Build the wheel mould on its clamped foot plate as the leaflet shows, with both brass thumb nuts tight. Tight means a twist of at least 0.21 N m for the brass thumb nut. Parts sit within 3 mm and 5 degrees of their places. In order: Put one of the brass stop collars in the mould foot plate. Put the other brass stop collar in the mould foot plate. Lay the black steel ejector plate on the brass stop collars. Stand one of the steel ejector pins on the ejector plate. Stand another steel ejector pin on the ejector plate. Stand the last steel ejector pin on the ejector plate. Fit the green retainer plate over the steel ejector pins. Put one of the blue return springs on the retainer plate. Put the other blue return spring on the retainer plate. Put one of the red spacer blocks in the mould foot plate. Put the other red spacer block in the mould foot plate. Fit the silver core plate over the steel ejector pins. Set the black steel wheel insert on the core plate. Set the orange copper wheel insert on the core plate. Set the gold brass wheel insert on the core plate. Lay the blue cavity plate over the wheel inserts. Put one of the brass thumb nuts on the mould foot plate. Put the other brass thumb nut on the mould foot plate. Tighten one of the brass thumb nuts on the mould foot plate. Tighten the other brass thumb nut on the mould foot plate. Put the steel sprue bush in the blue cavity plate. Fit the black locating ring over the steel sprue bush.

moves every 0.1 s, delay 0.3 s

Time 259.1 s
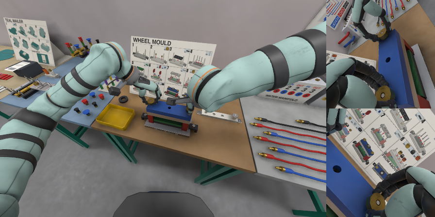C550 R526579313499600498541502591022t513523604i520557605m505558605e577496280 L488579323500600500400500500021t515477604i520444605m505443605e411566292 E501539

R501498498500509500500t500499500i500501500m500501500 L502499499500509500500t500501500i500499500m500499500
Rt500499500i500502500m500502500 L502499499t499502500i500499500m500498500
R501499499500499500500t500498500i500502500m500502500 L502499499500499500500t499502500i500498500m500498500
Rt500498500i500503500m500503500 L501499499t499502500i500497500m500497500
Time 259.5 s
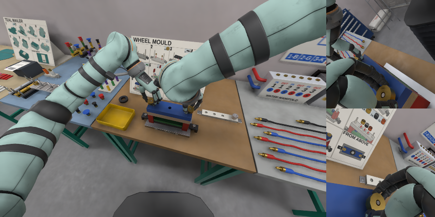C550 R526579313499600499581501558023t513522604i520557606m506558606e563491278 L488579323501600500413501550022t516478604i520443605m506442605e418564296 E501539

Rt500496500i500503500m500503500 Lt499503500i500497500m500497500
hold
hold
R500498498 Lt498501500i500499500m500499500
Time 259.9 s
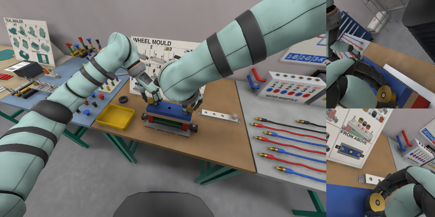C550 R526579313499600499582501557028t513520604i521560606m506561606e563491278 L488579323500600500414500550027t516481604i520441605m505440605e418564296 E501539

R500498498500497500500t500499500 L500498499500498500500t498501500i500498500
R500499499500479500500i499500500 L500498499500479500500t498501500
R501499499500458500500 L500499499500458500500
R501498499501448500500 L501498498500448500500e474508487
